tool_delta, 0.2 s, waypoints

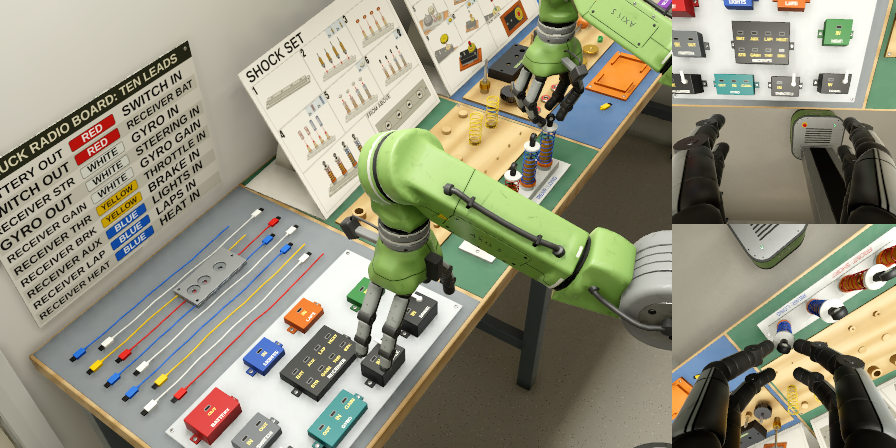R 303 782 1077, 1 100 0, -94 1 -33, 20, tips 18 -18 147, 18 18 147, -18 18 146, -18 -18 146. L 28 758 616, 0 100 0, 61 0 79, 126, tips 18 74 147, 18 -74 147, -18 -74 147, -18 74 147. Base. Camera 910, -6 69 72, 100 8 0

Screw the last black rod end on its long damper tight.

R503509500500499439499t500501500i500500500m500499500r500501500 L500499500 B500500500
